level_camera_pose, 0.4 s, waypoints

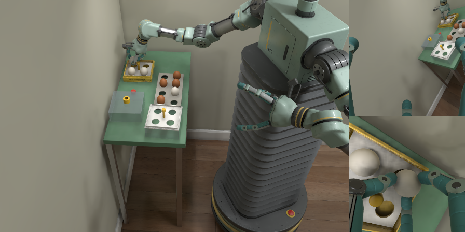R -238 1147 1582, -39 91 16, 7 -15 99, 34, tips 0 -25 146, 23 13 146, -21 12 146. L 217 734 785, -76 21 61, 64 17 75, 142, tips 0 82 147, 71 -41 147, -71 -41 147. Base. Camera 1217, -1 71 70, 100 1 0
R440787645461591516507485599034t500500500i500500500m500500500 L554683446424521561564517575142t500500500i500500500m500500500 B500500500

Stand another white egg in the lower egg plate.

R441791645461591517507484598019t500508497i488494495m511495496
